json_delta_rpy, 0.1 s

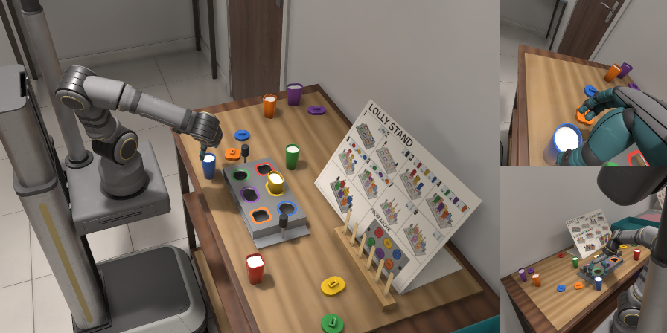R 308 -91 116, -18 18 -97, 71 70 0, 56, tips 13 5 105, 20 74 105, 5 73 105. Base. Camera 49 -1163 1046, 25 70 -67, 94 -34 0

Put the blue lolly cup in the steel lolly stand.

{"arm": {"position": {"x": -0.2, "y": 0.0, "z": -9.9}, "rotation": {"roll": 0.2, "pitch": 0.4, "yaw": 0.5}, "grip": 0.57}}
